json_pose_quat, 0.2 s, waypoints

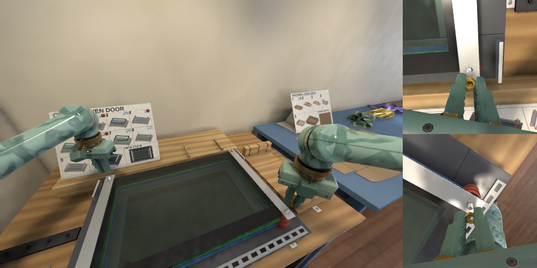R 439 -265 166, 0 0 -100, -45 -90 0, 12. L 565 364 165, 0 0 -100, -4 100 0, 12. Base. Head 0 30. Camera 196 0 536, 87 0 -50, 0 -100 0
{"right": {"position": [0.439, -0.265, 0.166], "rotation": [0.001, 0.973, -0.229, 0.002], "gripper": 0.012}, "left": {"position": [0.565, 0.364, 0.165], "rotation": [0.002, -0.020, 1.000, 0.002], "gripper": 0.012}, "base": [0.000, 0.000, 0.000], "head": [0.002, 0.523]}

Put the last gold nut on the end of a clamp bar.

{"right": {"position": [0.440, -0.264, 0.154], "gripper": 0.010}, "left": {"position": [0.565, 0.364, 0.152], "gripper": 0.010}}
